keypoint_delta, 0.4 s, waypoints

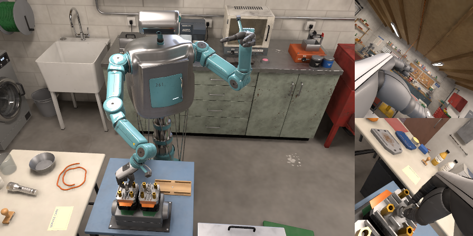R -231 1019 781, -1 100 0, -99 -1 -14, 0, tips 15 36 124, 16 57 125, 7 44 65. L 222 423 1017, -80 -5 -60, -59 27 76, 96, tips 15 12 123, 21 -106 124, 4 -106 125. Base. Camera 2015, 0 62 78, 100 0 0

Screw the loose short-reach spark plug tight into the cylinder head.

R500500499505500503494499501t499496500i500505500m500501500 L500500500500500500500500500 B500500500
